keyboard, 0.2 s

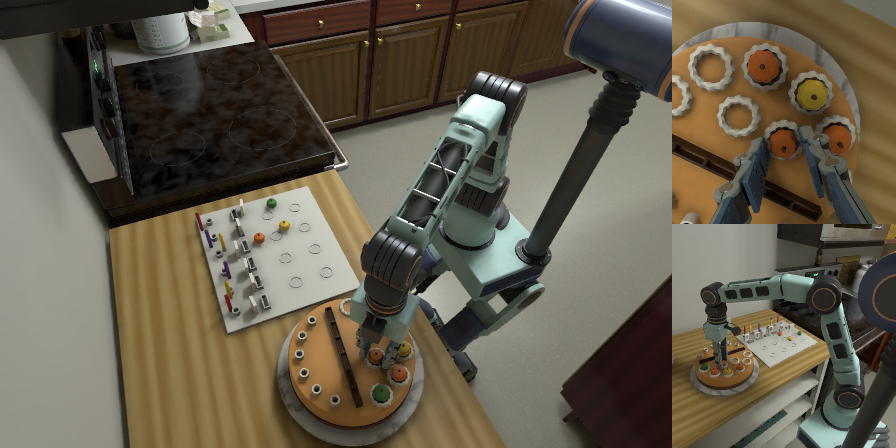R 82 771 370, 0 100 -1, 87 0 -49, 35. Base. Camera 1759, 1 75 66, 100 -1 0

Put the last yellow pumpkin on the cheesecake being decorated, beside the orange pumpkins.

> r12 z7
